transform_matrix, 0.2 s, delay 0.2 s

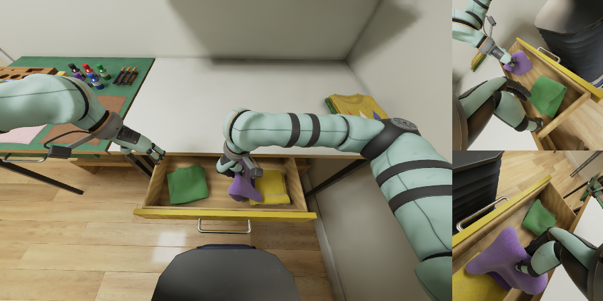R 406 -29 792, 0 -45 -89, 0 89 -45, 4, tips 13 21 105, 18 37 104, 3 38 105. L 419 223 862, 0 20 -98, 0 98 20, 46, tips 13 -10 104, 18 -68 105, 3 -68 105. Base. Head 0 41. Camera 218 1 1226, 54 0 -84, 0 -100 0
right matrix: -1.000 0.001 0.000 0.406 0.001 0.894 -0.447 -0.029 0.000 -0.447 -0.894 0.792; gripper: 0.004; thumb: 0.013 0.021 0.105; index: 0.018 0.037 0.104; middle: 0.003 0.038 0.105
left matrix: -1.000 -0.003 0.003 0.419 -0.002 0.980 0.201 0.223 -0.003 0.201 -0.980 0.862; gripper: 0.046; thumb: 0.013 -0.010 0.104; index: 0.018 -0.068 0.105; middle: 0.003 -0.068 0.105
base: 0.000 0.000 0.000
head: 0.001 0.722

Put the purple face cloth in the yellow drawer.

right matrix: -1.000 0.002 0.001 0.407 0.001 0.889 -0.458 -0.008 -0.002 -0.458 -0.889 0.779; gripper: 0.000; thumb: 0.016 0.055 0.091; index: 0.015 0.020 0.094; middle: 0.005 0.029 0.099
left middle: 0.003 -0.069 0.105
head: 0.000 0.722
